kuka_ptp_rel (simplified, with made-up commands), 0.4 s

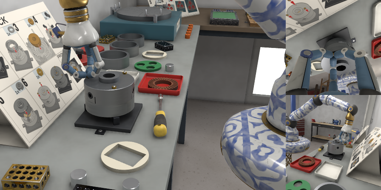R joints -20 43 -33 72 22 78 130, 589 8 113, -11 0 -99, -79 -60 9, 5, tips 0 -10 132, 9 6 132, -9 5 133. Torso joints 450. Base. Camera 264 733 426, 21 -88 -42, -97 -24 0

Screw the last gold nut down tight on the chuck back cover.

PTP_REL {A1 1.69, A2 -1.14, A3 3.37, A4 0.23, A5 -2.49, A6 -0.68, A7 -14.16}
SET_thumb({thumb_x 0.0, thumb_y -5.6, thumb_z 2.8})
SET_index({index_x 6.0, index_y 4.1, index_z 4.0})
SET_middle({middle_x -9.1, middle_y 4.3, middle_z 6.0})
